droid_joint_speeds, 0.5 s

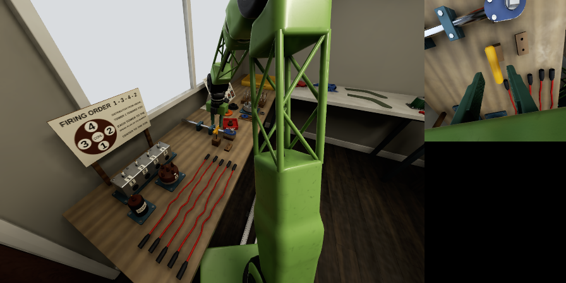R joints -10 22 111 0 46 43, 721 112 148, 0 0 -100, -54 -84 0, 40. Torso joints 534. Base. Head -4 40. Camera 25 189 605, 77 -6 -64, -7 -100 0

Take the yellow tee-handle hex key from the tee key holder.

[0.00, 0.03, 0.04, 0.00, -0.07, -0.03, 0.62, 0.000, 0.000, 0.000, 0.000, 0.00, 0.00]
